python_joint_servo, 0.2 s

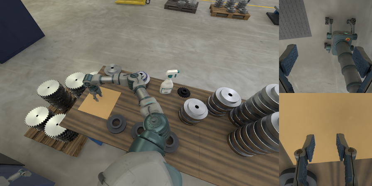R joints 69 48 -75 75 -102 86 -158, 556 -359 68, -2 1 -100, 6 -100 -1, 40. L joints 127 42 -131 107 112 -70 51, 466 229 228, 0 0 -100, 0 -100 0, 96. Torso joints 473. Base. Head -63 55. Camera 23 -65 866, 26 -51 -82, -89 -46 0
right.servo_j([1.211, 0.843, -1.308, 1.312, -1.789, 1.504, -2.759])
right.gripper.move(0.040)
left.servo_j([2.212, 0.740, -2.285, 1.867, 1.957, -1.217, 0.888])
left.gripper.move(0.096)
torso.move(0.473)
base.move(0.000, 0.000, 0.000)
head.move(-1.092, 0.961)

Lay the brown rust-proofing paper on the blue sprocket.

right.servo_j([1.192, 0.815, -1.317, 1.234, -1.804, 1.460, -2.817])
left.servo_j([2.213, 0.741, -2.286, 1.869, 1.957, -1.218, 0.888])
head.move(-1.091, 0.960)
